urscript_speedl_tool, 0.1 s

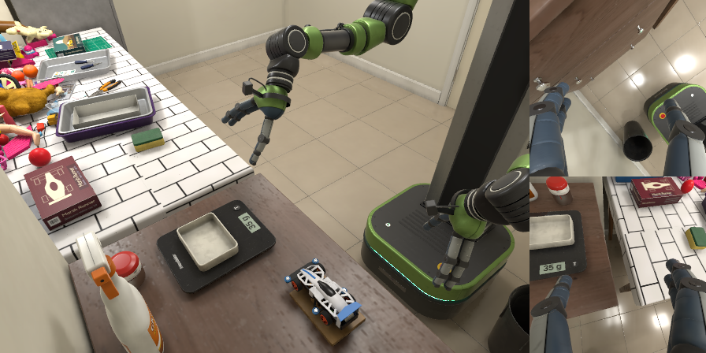R -80 484 704, -65 74 -17, -43 -17 89, 126, tips 0 -75 146, 12 74 147, -12 74 147. L 325 620 458, -26 97 0, 15 4 99, 126, tips 0 75 145, 12 -74 147, -12 -74 147. Camera 622, -3 65 76, 100 5 0

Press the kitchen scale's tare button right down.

speedl(in_tool([0.000, 0.000, 0.000, 0.00, 0.00, 0.00]), a=5) # right
rq_move(0) # right
set_thumb([0.000, 0.000, 0.000]) # right
set_index([0.000, 0.000, 0.000]) # right
set_middle([0.000, 0.000, 0.000]) # right
speedl(in_tool([0.000, 0.000, 0.000, 0.00, 0.00, 0.00]), a=5) # left
rq_move(0) # left
set_thumb([0.000, 0.000, 0.000]) # left
set_index([0.000, 0.000, 0.000]) # left
set_middle([0.000, 0.000, 0.000]) # left
